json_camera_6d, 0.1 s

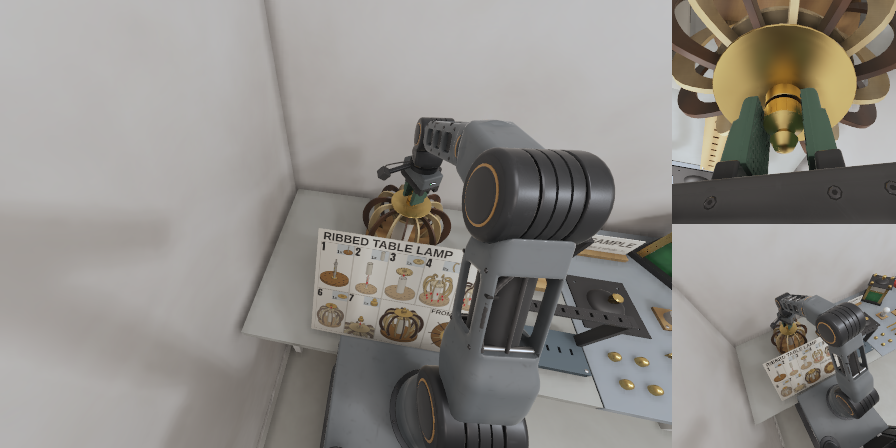R 213 -78 706, 0 62 79, -34 -74 58, 27. Base. Camera 737, 0 -62 -79
{"arm": {"position": [0.213, -0.078, 0.706], "rotation": [-0.940, 0.271, -0.208, -0.342, -0.739, 0.581], "gripper": 0.027}, "base": [0.000, 0.000, 0.000]}

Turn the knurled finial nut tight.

{"arm": {"position": [0.214, -0.078, 0.706], "rotation": [-0.986, -0.128, 0.105, 0.165, -0.781, 0.602], "gripper": 0.000}, "base": [0.000, 0.000, 0.000]}
